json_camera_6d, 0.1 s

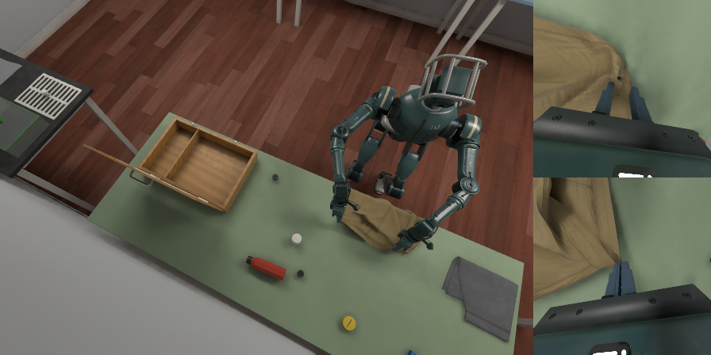R 367 213 1402, 13 77 63, -44 61 -66, 2. L 644 344 1378, -21 58 79, -70 47 -54, 28. Base. Camera 2235, -1 -40 -91
{"right": {"position": [0.367, 0.213, 1.402], "rotation": [0.889, 0.187, -0.419, -0.439, 0.612, -0.658], "gripper": 0.002}, "left": {"position": [0.644, 0.344, 1.378], "rotation": [0.683, 0.663, -0.306, -0.700, 0.473, -0.535], "gripper": 0.028}, "base": [0.000, 0.000, 0.000]}

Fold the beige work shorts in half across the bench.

{"right": {"position": [0.367, 0.214, 1.402], "rotation": [0.889, 0.187, -0.419, -0.439, 0.611, -0.659], "gripper": 0.000}, "left": {"position": [0.645, 0.344, 1.380], "rotation": [0.683, 0.663, -0.306, -0.699, 0.473, -0.536], "gripper": 0.020}, "base": [0.000, 0.000, 0.000]}
